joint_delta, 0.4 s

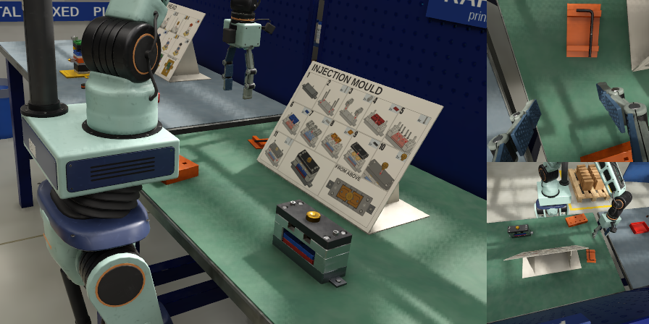R joints -30 35 5 92 -3 53 32, 478 293 161, 0 0 -100, 5 -100 0, 83. Torso joints 434. Base. Camera -324 -923 548, 53 76 -39, 84 -54 8

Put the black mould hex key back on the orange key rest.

done
